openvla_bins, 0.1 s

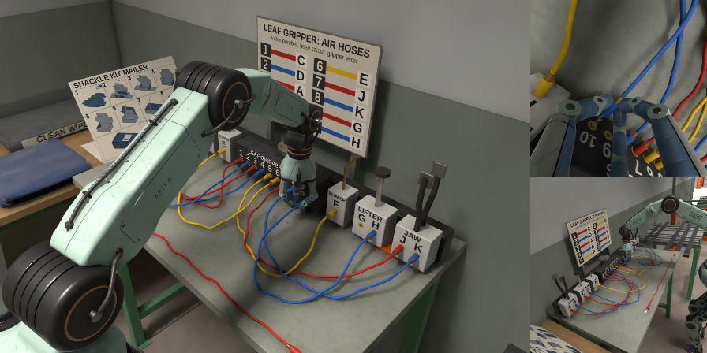R 84 71 1165, -1 85 53, -84 -30 46, 6, tips 0 -17 146, 5 5 145, -6 5 143. Base. Camera 752, 0 -84 -54

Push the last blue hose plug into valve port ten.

129 127 129 128 128 128 0 128 128 128 128 128 128 128 128 128 128 128 128
